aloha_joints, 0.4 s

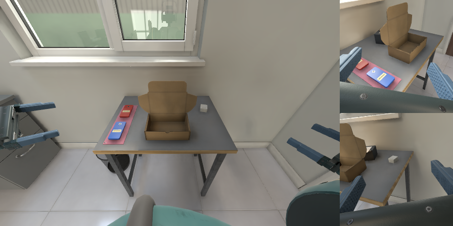R joints -36 18 73 126 111 -61 122, 282 -481 905, 97 20 -9, 21 -97 12, 110. L joints 13 44 20 107 -68 79 -62, 451 291 951, 44 -88 -19, -88 -39 -26, 110. Torso joints 247. Base. Camera 114 -15 1188, 77 -14 -62, -18 -98 0
[0.230, 0.763, 0.347, 1.863, -1.195, 1.377, -1.080, 1.00, -0.626, 0.310, 1.269, 2.201, 1.931, -1.065, 2.131, 1.00, 0.247, 0.000, 0.000, 0.000]

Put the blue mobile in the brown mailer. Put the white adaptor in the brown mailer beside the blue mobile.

[0.226, 0.763, 0.352, 1.867, -1.194, 1.377, -1.080, 1.00, -0.627, 0.308, 1.271, 2.202, 1.933, -1.065, 2.131, 1.00, 0.247, 0.045, 0.003, -0.165]
